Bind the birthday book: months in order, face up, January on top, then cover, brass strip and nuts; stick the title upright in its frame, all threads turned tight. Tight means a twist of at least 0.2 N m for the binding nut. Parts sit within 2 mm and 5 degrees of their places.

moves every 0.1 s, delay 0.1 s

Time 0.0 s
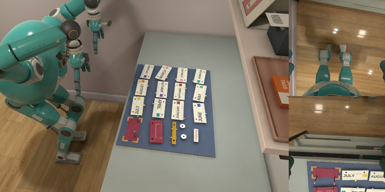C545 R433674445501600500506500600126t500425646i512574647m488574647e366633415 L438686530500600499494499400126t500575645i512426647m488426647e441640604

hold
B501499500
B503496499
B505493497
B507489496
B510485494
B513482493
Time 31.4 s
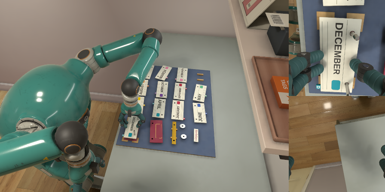C545 R457674328501600500529500596126t500425646i512574647m488574647e385633315 L483728425499600500599501483038t500528645i512472647m488473647e509657494

L500507500
L500503500e499497499
L500501500e499497499
hold
hold
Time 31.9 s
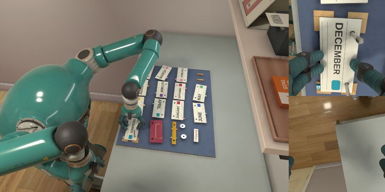C545 R457674328501600500528500596126t500425646i512574647m488574647e385633315 L483732425499600500599501483039t500528645i512472647m488473647e509657494

L500500500
L500498500t500492498i500506499m500506499
L500491500t500502500i500497500m500497500
L501483501t500509500i500491500m500491500
L505472508t500511500i500490500m500490500
L512465517t500509500
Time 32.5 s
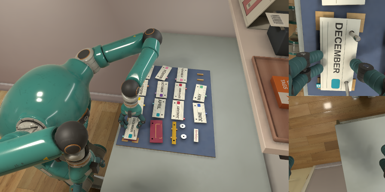C545 R457674328501600500529500596126t500425646i512574647m488574647e385633314 L483728425499600500599501483043t500530645i512470647m488470647e508656494

L522473531t500504500i500497500m500497500
L530486542
L534495549e481505554
L534499549e478505550
L534500549500501499500
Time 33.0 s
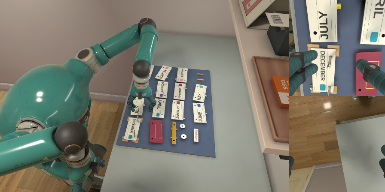C545 R457674328501600500528500596126t500425646i512574647m488574647e385633314 L495717440499600500599501483058t500538645i512463647m488463647e501654517

L534500549
L534501549
L534500548
L534500549
L534500549
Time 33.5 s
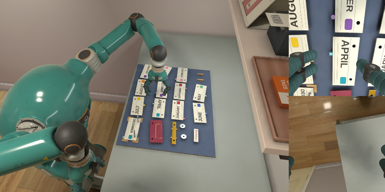C545 R457674328501600500528499596126t500425646i512574647m488574647e385633314 L516717469500600499598500482058t500538645i512463647m488463647e489659539

L534500548
L535500549
L534500549
L534501549501501499500e494501505
L534503548e498499501
